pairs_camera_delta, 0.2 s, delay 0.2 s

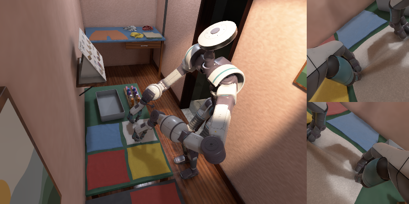R -144 155 1541, -3 78 63, -93 21 -30, 7, tips 22 60 151, 30 87 154, 6 88 154. L -93 271 1400, -3 78 62, 98 -10 17, 4, tips 22 -58 151, 30 -80 154, 6 -85 153. Base. Camera 1110, 7 -78 -62

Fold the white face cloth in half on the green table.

R: position x=-1 y=-5 z=-4 rotation rx=+0.2 ry=+0.5 rz=-0.6 grip=-1 thumb thumb_x=+0 thumb_y=+0 thumb_z=+0 index index_x=+0 index_y=-1 index_z=-1 middle middle_x=+0 middle_y=-1 middle_z=+0 | L: position x=+3 y=-5 z=-4 rotation rx=+0.1 ry=+0.3 rz=-0.4 grip=-4 thumb thumb_x=+0 thumb_y=-2 thumb_z=-1 index index_x=+0 index_y=+2 index_z=+0 middle middle_x=+0 middle_y=+1 middle_z=+0 | base forward=+0 left=+0 turn_left=+0.0
